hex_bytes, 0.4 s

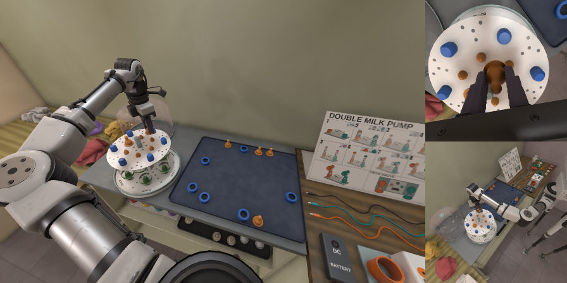R -256 379 508, 0 100 0, 68 0 -73, 25. Base. Camera 627, 0 66 75, 100 0 0

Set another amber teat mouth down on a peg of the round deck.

3C66E3882800800800CA4800800800
